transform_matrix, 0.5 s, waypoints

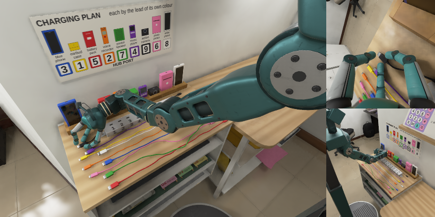R 543 311 21, -2 64 -76, 3 -76 -64, 27, tips 0 -22 152, 19 11 152, -19 11 152. Base. Camera 10 283 592, 61 -42 -67, -55 -83 1
matrix: 0.999 0.027 -0.019 0.543 0.032 -0.764 0.644 0.311 0.003 -0.644 -0.765 0.021; gripper: 0.027; thumb: 0.000 -0.022 0.152; index: 0.019 0.011 0.152; middle: -0.019 0.011 0.152
base: 0.000 0.000 0.000

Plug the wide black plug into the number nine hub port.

matrix: 1.000 0.024 -0.019 0.543 0.031 -0.765 0.643 0.310 0.001 -0.643 -0.766 0.017; gripper: 0.010; thumb: 0.000 -0.013 0.150; index: 0.009 0.006 0.149; middle: -0.009 0.006 0.149
